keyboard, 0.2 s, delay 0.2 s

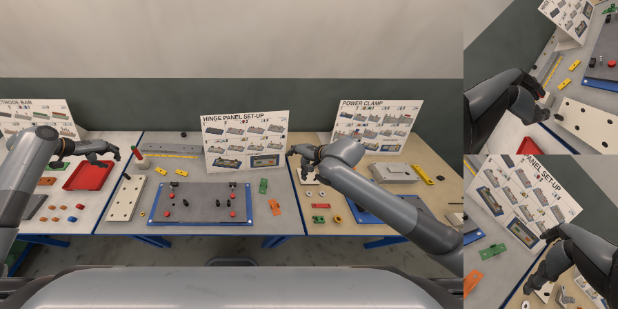R 264 525 356, 1 100 0, -26 0 97, 96, tips 17 -13 122, 29 106 123, 6 107 125, -18 107 121. L -506 527 375, 2 100 -1, -59 0 -81, 30, tips 17 -23 123, 26 -70 125, 6 -70 125, -13 -40 67. Base. Head 0 52. Camera 715, 0 79 61, 100 0 0

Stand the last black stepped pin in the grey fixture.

L> a9 f32 w4
